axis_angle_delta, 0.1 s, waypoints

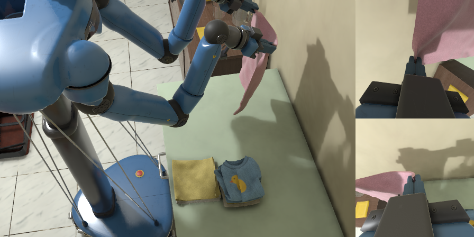R 634 -18 1302, 84 12 -53, 12 -99 -4, 6. L 632 190 1302, 84 0 -54, -54 0 -84, 4. Base. Camera 255 -877 2172, 4 58 -81, 99 -13 -5

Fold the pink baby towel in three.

right position: 1.6 -0.2 -1.1; rotation: -0.01 0.35 0.94 9.1; gripper: 0.7
left position: 1.1 0.3 -1.1; rotation: -0.01 -1.00 0.01 1.0; gripper: 0.1
base: 0.0 0.0 0.0
